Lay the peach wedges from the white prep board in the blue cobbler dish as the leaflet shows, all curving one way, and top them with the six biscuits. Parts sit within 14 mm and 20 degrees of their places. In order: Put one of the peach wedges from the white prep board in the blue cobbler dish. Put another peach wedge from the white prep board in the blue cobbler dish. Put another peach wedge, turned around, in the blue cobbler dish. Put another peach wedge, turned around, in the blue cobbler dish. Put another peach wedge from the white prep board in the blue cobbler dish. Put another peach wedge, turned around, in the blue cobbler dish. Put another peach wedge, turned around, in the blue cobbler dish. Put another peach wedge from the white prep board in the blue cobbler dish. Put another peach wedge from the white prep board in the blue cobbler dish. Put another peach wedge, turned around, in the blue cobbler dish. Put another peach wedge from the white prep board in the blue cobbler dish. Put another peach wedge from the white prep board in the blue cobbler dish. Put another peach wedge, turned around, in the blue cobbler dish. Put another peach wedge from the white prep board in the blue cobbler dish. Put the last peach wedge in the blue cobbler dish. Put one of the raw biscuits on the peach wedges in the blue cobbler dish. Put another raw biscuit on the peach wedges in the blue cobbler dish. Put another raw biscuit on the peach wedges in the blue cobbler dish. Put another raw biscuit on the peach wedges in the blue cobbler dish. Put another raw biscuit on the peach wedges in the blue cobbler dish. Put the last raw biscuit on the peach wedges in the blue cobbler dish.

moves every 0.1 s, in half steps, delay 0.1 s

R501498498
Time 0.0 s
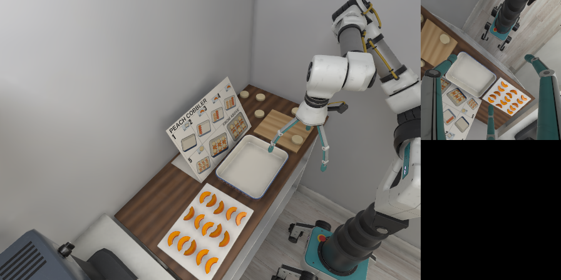C551 R568671372500600500453500412175t500404700i583548700m417548700e613605450

R496506499t500506500i495497500m505497500
R490518503t500512500i490494500m510494500
R475546514500498500500t500512500i490494500m510494500
R457578525500496500500t500511500i491495500m509495500
R443604533500494500500t500511500i490495500m510495500
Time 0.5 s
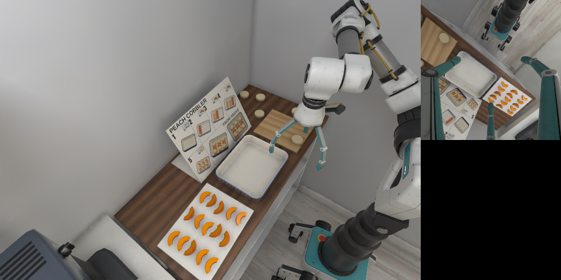C551 R566674373500600500453500412157t500415700i574542700m426542700e612607451

R436618538500492500500t500511500i490495500m510495500e471572523
R434622538501492502500t500511500i491495500m509495500
R436622538501492502500t500511500i491494500m509494500
R439618539t500511500i491494500m509494500
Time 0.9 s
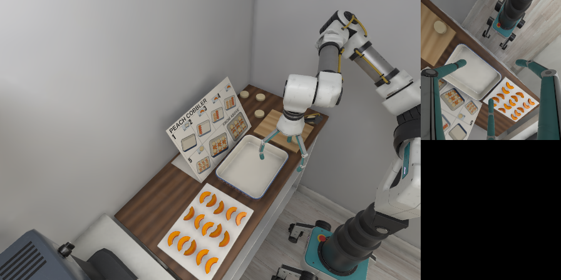C551 R556691379501600499457500410131t500429700i562536700m438536700e607617454

R442610536502494501500t500511500i490494500m510494500
R452590529t500511500i490494500m510494500
R464568519501496502500t500511500i490494500m510494500
R479542513t500511500i490494500m510494500
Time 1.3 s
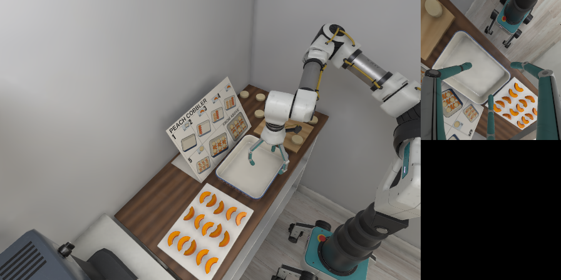C551 R547709385501600500460500409102t500443700i550529700m450529700e603629456

R489520505501498502500t500512500i490494500m510494500
Rt500512500i490494500m510494500
R499500498t500512500i489494500m511494500
Rt500512500i489494500m511494500
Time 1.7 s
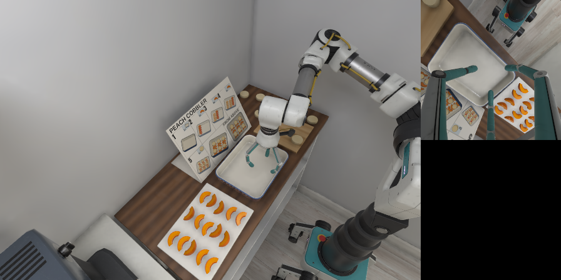C551 R544714387500600500461500408073t500458700i538522700m462522700e602633457

Rt500512500i489494500m511494500
Rt500506500i495497500m505497500
Rt500505500i495497500m505497500
Rt500503499i496498499m504498499
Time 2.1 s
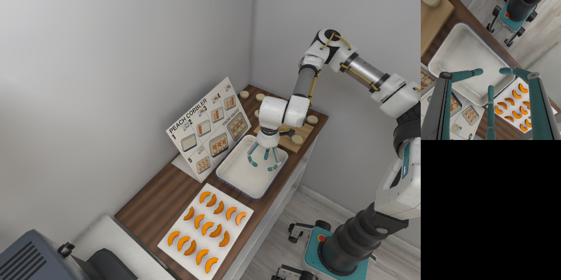C551 R544714387500600500461500408046t500472700i526515700m474515700e602633457

R502496493t500502500i498499500m502499500e502494499
Ri498499500m502499500
hold
hold
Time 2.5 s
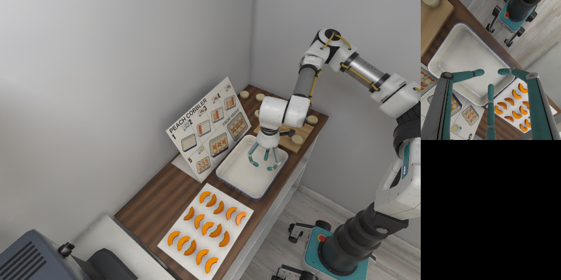C551 R544714387500600500461500408039t500475700i523513700m477513700e602632457

hold
hold
B500506500
B501518500
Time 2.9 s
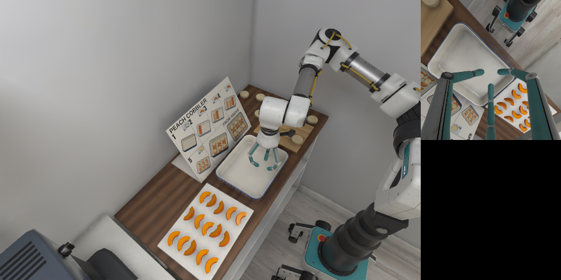C551 R544714386500600500461500408037t500475700i522512700m478512700e602632457

B502531500
B503542500
B504551500
B505557500
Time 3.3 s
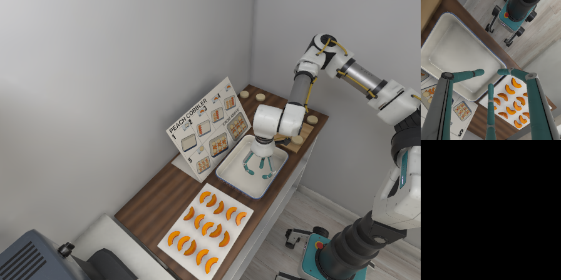C551 R537714374500600500461500408037t500475700i522512700m478512700e594631445

B505561500
B504563500
B504562499
B504558499
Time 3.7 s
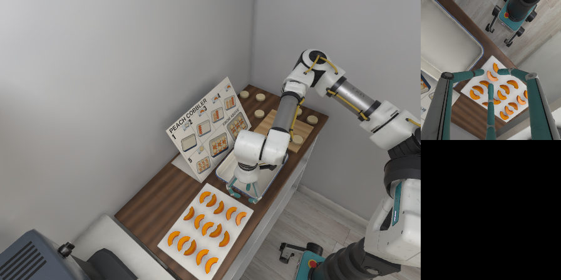C551 R522714350500600500461500408037t500475700i522512700m478512700e580631423

B504553500
B503545501
B503535500
B502524500
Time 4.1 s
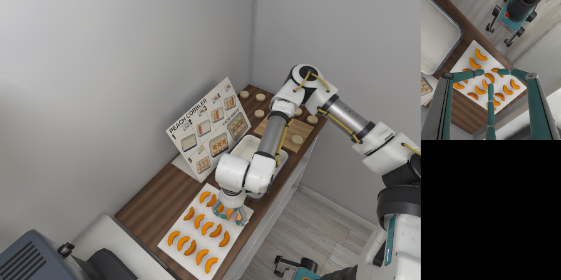C551 R510714331500600500461501408037t500475700i522512700m478512700e569632404

B501512500
hold
hold
hold
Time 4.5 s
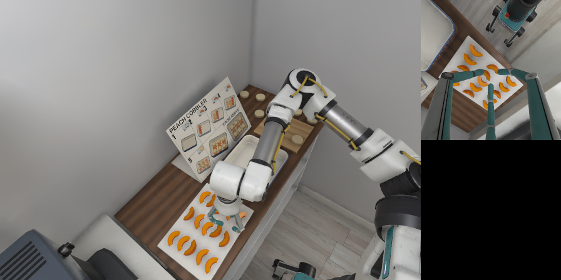C551 R508714328500600500461500408037t500475700i522512700m478512700e567632400

hold
hold
hold
hold
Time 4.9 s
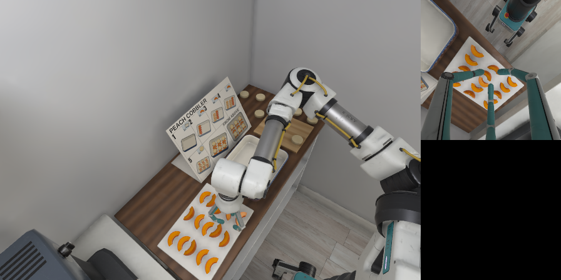C551 R508714329500600500461500408037t500475700i522512700m478512700e566632399

hold
hold
R509508510
R518520526
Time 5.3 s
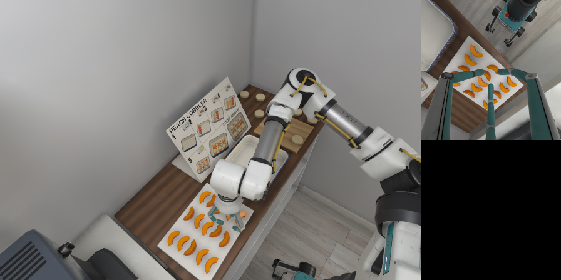C551 R508714328500600500461500408037t500475700i522512700m478512700e566632399

R538544560
R555566586
R561586594e581554570
R555594582e574554561
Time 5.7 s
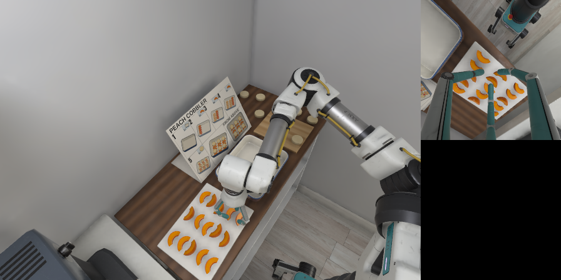C551 R514722338500600500461500408037t500475700i522512700m478512700e572635405

R539582555
R521564529
R509538510
hold
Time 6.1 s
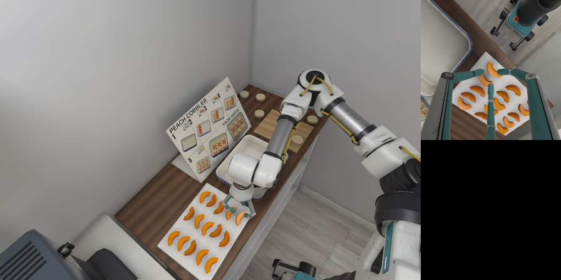C551 R519734348500600500461500408037t500475700i522512700m478512700e581643412

hold
hold
hold
R499520496
R499538496
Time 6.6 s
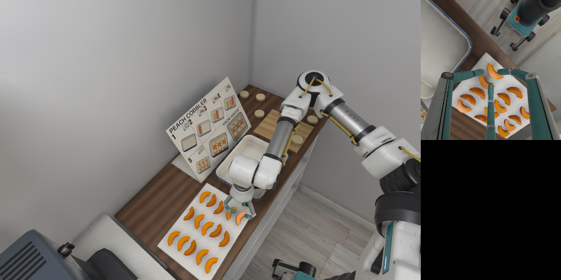C551 R520736348500600500461500408037t500475700i522512700m478512700e581644413

R498550494
R498548494
R499538496
R501526498
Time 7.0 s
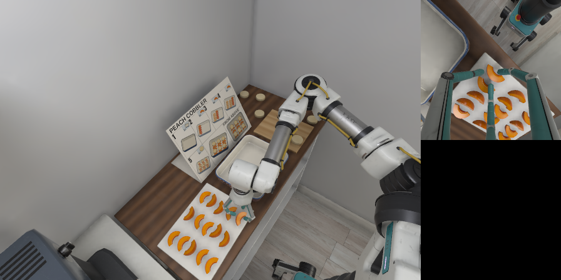C551 R519743347500600500461500408037t500475700i522512700m478512700e580648412

R499514498
hold
hold
hold
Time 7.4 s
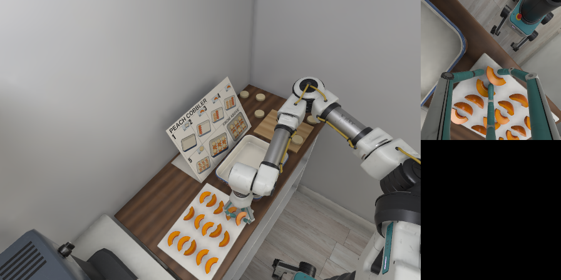C551 R519746347500600500461500408037t500475700i522512700m478512700e579651412

hold
R501500498
R501502498
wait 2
Rt500503500i497499500m503499500
Rt500506500i495497500m504498500
hold
Rt500506500i496497500m504497500
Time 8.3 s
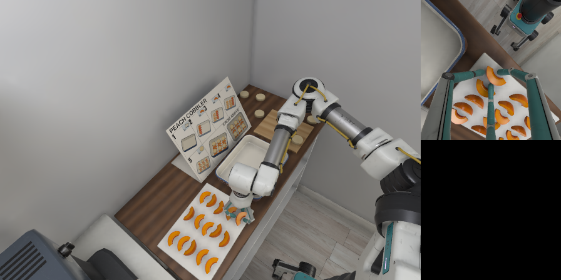C551 R519746347500600500461500408033t500477700i520512700m480512699e579651412

Rt500506500i500500499m501500500
Rt500502499i498499499m502499499
Rt500505498i493496498m507496498
Rt500503498
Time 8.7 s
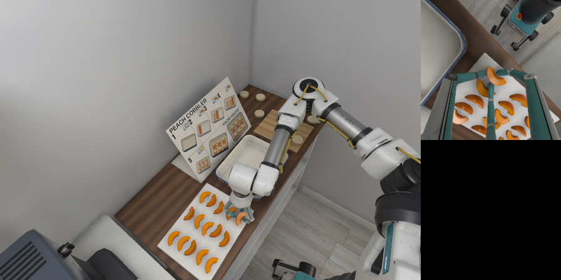C551 R519746348500600500461500408027t500483700i519511699m481511700e579651412

R501498496
R501486498i494498499m505499499
R501466504
R497432526501500502500m505500499e531458512
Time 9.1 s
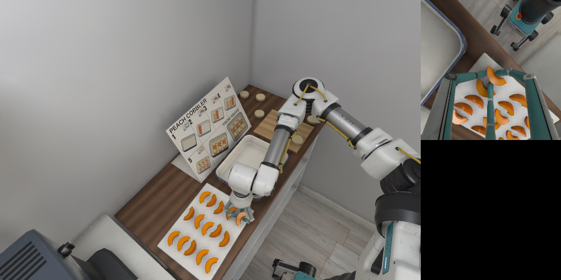C551 R519746347500600500461500408025t500483699i518510699m483509699e579651412

R495406554t500502500i494497498
R489408591503500503500m505500499
R487428617504498505500
R484454636506498505500
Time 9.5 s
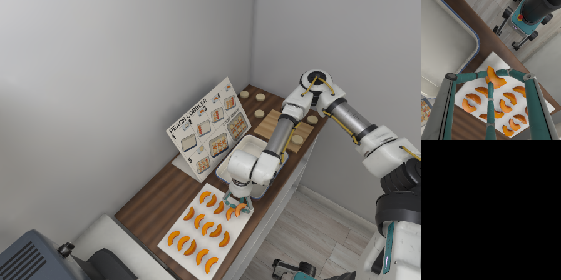C551 R518736353499600500461500408024t500484699i518510700m483509699e585644415

R483474647506500505500m505500499
R484490651506500505500e570508525
R484500651506500507500t500501500e565510522
R486520636e551516516
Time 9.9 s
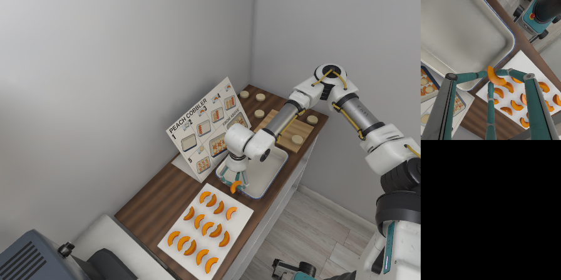C551 R515729377496600502461501408024t500484699i518510700m484510699e597643420

R488536614506500505500i493497498
R492546578506500505500m505500499
R496544543
R499528517
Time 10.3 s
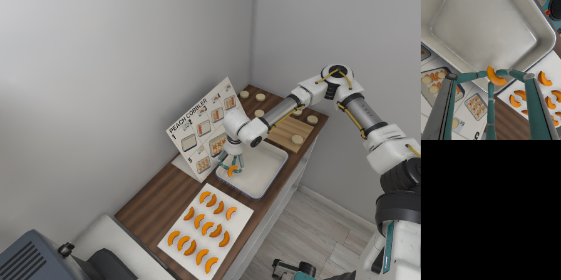C551 R513734397494600504461501408024t500484699i518510700m484510699e603646422

hold
hold
hold
hold
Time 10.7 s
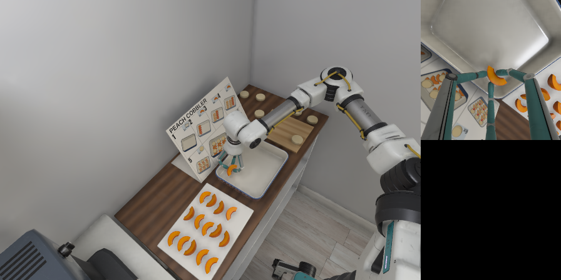C551 R512738400493600505461502408024t500484699i518510700m484510699e604648422

hold
R502518499501500502500
R504536499
R504546501
R504544499501502502500
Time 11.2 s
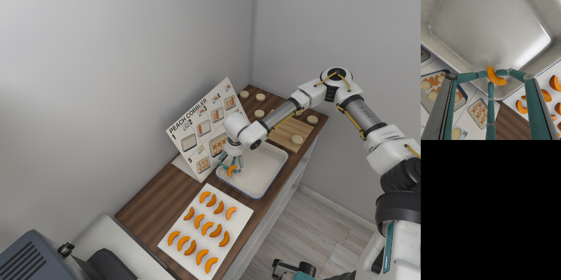C551 R512739400492600506461502408024t500484699i518510700m484510699e604649422

R504534499
R501522498
R501512498
hold
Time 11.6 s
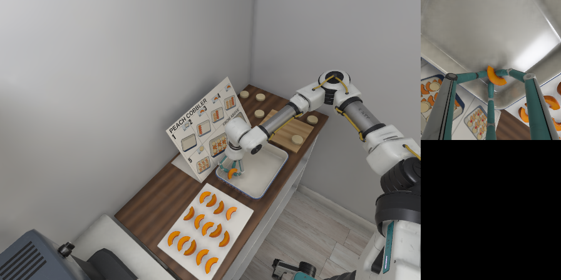C551 R513746400492599506461502408024t500484699i518510700m484510699e604652423

hold
Ri492497498
hold
hold
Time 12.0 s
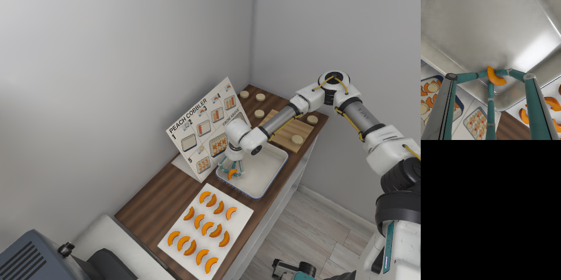C551 R513747400492599506460502408024t500484699i518510699m483510699e604653423

Rt500501500i496499499m502500500
Rt500501500i501500500m501500500
Rt500499500m499500500
Rt500498500i502501500m499501500
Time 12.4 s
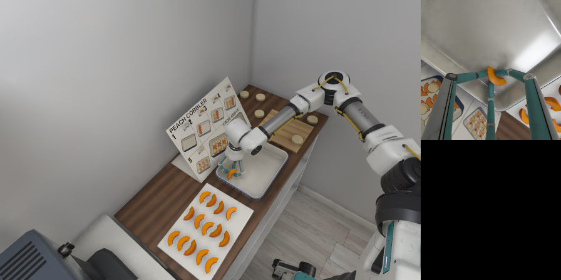C551 R513747400492599506460502408025t500484699i518510700m483510700e604653423

Rt500497500i502501500m498501500
Rt500497500i502502500m498502500
Ri502502500
Ri502502501
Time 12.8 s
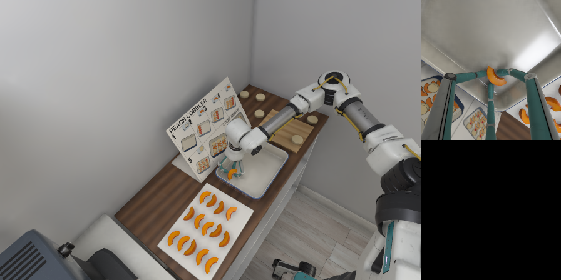C551 R513747400492599506460502408030t500481699i520511699m481511700e604653423

R501488496i502501501m501499500
R500472494
R499442475t500499500e499472498
R496412445499498498500t500498500i499499500e490458495
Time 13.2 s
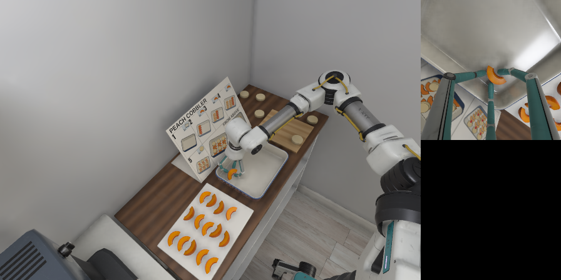C551 R513745400492599506460502408032t500480699i522513700m481511700e604652423

R493404406499498496500t500498500i498499499m499500500e467450487
R491418371496498493500e442456480
R490446347495498491500t500499500e424466470
R488470333493498490500e411480466
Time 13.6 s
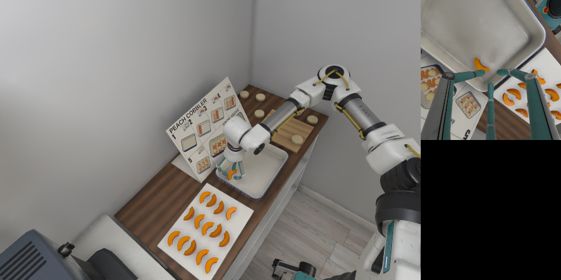C551 R512732385493600505461502408032t500478699i520511699m480511700e600646421

R489496334493498490500e405488459
R490516347493498492500
R493532377
R497538420496498495500
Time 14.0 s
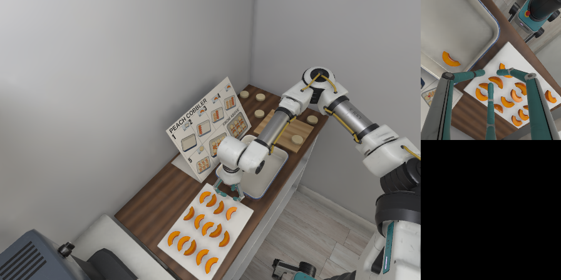C551 R510731363498600502462501407033t500477699i520511699m480511700e585642414

R500534456
R501522481498500499500
hold
hold
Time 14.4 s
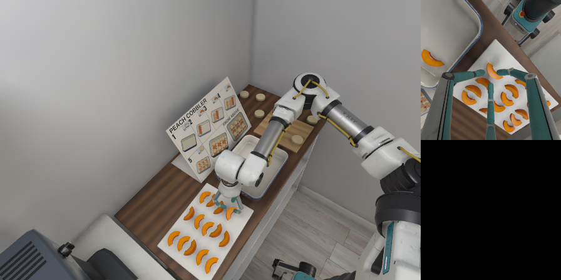C551 R510737353500600500463500407033t500477699i520511699m480511700e578645411

hold
hold
R501516496t500497500i502501500m498502500
R501534496
R501546496t500498500
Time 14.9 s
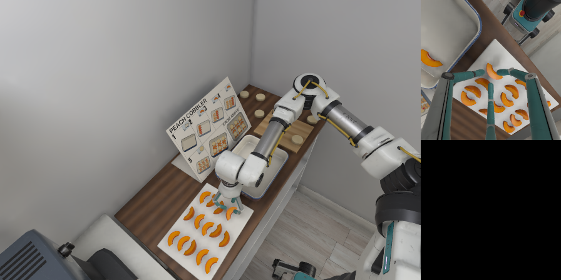C551 R510738352500600500463500407035t500476699i521512699m479512700e578646411

R501544496
R501534496
R501524496
hold
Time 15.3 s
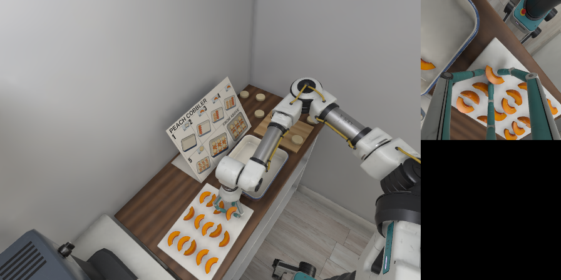C551 R510745352500600500463500407038t500474699i522512699m478513700e577650411

hold
R501500498
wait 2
Rt500504500i496498500m504497500
hold
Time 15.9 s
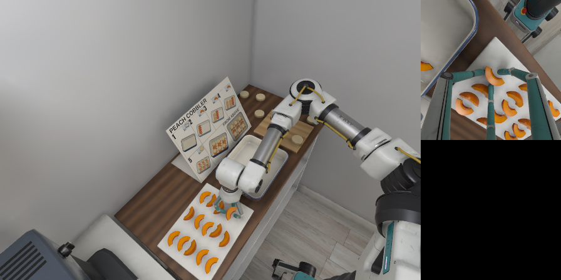C551 R510746352500600500463500407038t500474699i522512699m478513700e577651411

Rt500504500i496498500m504497500
Rt500504500i496498500m504498500
Rt500505500i501500500m501500500
Rt500503499i496498499m505497498
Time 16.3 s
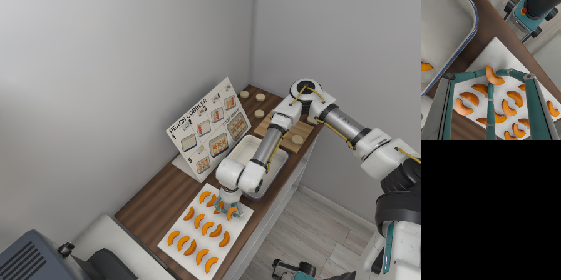C551 R510746352500600500463500407029t500479700i518510699m481510700e577651411

Rt500503499i494497498m507496498
Rt500503499i492495498m508496498
R501490498
R502474499t500504499i494497499m506498499
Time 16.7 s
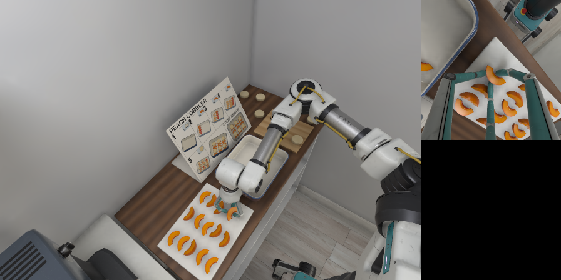C551 R510746352500600500463500407026t500481699i517510699m483509699e577651411

R505446517i493497498m506499499e522470510
R510418547m505500499e546456522
R519410584t500502500m505501499
R526422615
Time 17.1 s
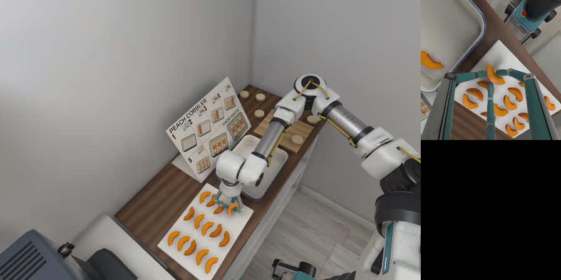C551 R511738356500600500463500407024t500482699i518510700m484508699e579647412

R532448637500502500500e600486543
R536474650e604498540
R535500646e593510531
R532528630t500501499m505501499e579520527
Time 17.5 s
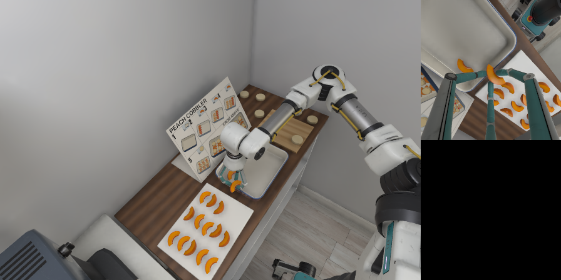C551 R515730378499600499462499408024t500482699i518510700m485508699e594644419

R525544599
R516548560
R508538529
R503522510
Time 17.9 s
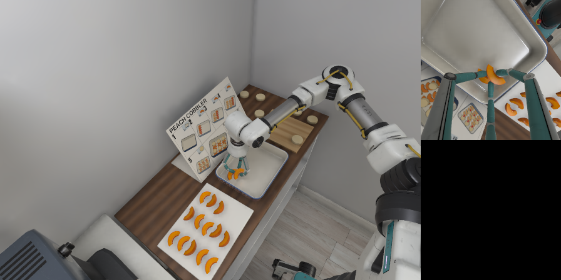C551 R519736393500600499462499408025t500482699i518510700m485509699e604647422

hold
hold
hold
hold
R499516498500496500500i492497497
